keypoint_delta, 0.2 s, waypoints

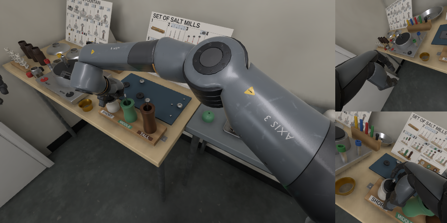R -230 449 466, -23 97 10, 44 2 90, 29, tips 17 15 108, 27 77 109, 6 44 73, -13 40 65. L -452 287 312, -2 100 1, 47 2 -88, 10, tips 16 -28 123, 25 -65 125, 6 -43 74, -13 -40 67. Base. Head 0 49. Camera 1393, 0 75 66, 100 0 0

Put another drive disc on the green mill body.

R500499499502500504498500496t500499500i500500500m500500502r500500501 L500500500502500496498500504t500500500i500500500m500500500r500500500 B500500500
